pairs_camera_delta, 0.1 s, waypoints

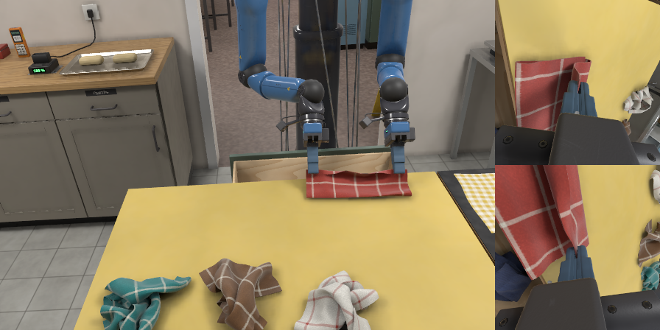R 183 13 1239, 0 99 -16, -11 -15 -98, 2. L 413 12 1213, 1 99 -15, -11 -15 -98, 3. Base. Camera 1547, -7 -84 -54

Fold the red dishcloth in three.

R: position x=+3 y=+5 z=+27 rotation rx=-6.7 ry=+0.2 rz=+0.8 grip=-1 | L: position x=+3 y=+5 z=+27 rotation rx=-6.8 ry=+0.2 rz=+1.1 grip=-1 | base forward=+0 left=-1 turn_left=+0.0
